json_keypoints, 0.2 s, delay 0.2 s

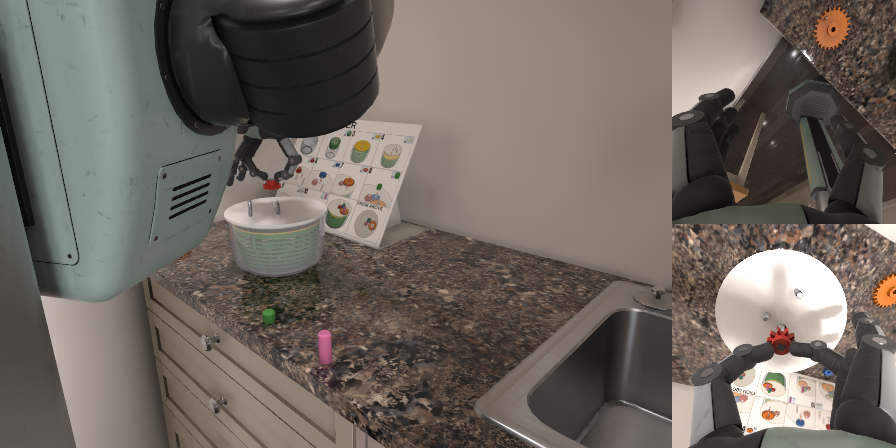R 555 25 182, -1 1 -100, 9 100 1, 15, tips 0 -20 129, 23 81 144, 0 13 131, -23 84 143. L 446 362 209, -1 2 -100, 9 -100 -2, 109, tips 0 64 145, 23 -63 147, 0 -62 147, -23 -63 147. Base. Camera -290 -370 386, 91 28 -31, 29 -96 -2
{"right": {"points": [555.9, 23.4, 302.4, 553.4, 7.5, 182.2, 556.4, 42.5, 182.6], "thumb": [0.0, -19.9, 129.2], "index": [23.0, 80.9, 143.7], "middle": [0.0, 13.0, 130.6], "ring": [-23.0, 83.5, 142.9]}, "left": {"points": [446.8, 359.9, 328.7, 452.2, 297.9, 207.5, 440.3, 426.5, 210.0], "thumb": [0.0, 64.4, 144.8], "index": [23.0, -62.7, 146.6], "middle": [0.0, -62.5, 146.9], "ring": [-23.0, -62.8, 146.7]}, "base": [0.0, 0.0, 0.000]}

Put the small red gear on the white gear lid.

{"right": {"points": [561.9, 19.8, 284.8, 561.2, 11.1, 164.7, 562.5, 31.2, 164.9], "thumb": [0.0, -14.4, 126.6], "index": [23.0, 77.5, 145.4], "middle": [0.0, 4.1, 125.7], "ring": [-23.0, 79.9, 144.0]}, "left": {"points": [445.9, 360.3, 329.0, 451.3, 297.9, 207.8, 439.4, 427.0, 210.3], "thumb": [0.0, 64.5, 145.0], "index": [23.0, -63.1, 146.5], "middle": [0.0, -63.0, 147.0], "ring": [-23.0, -63.4, 146.8]}, "base": [-0.1, -0.2, 0.000]}
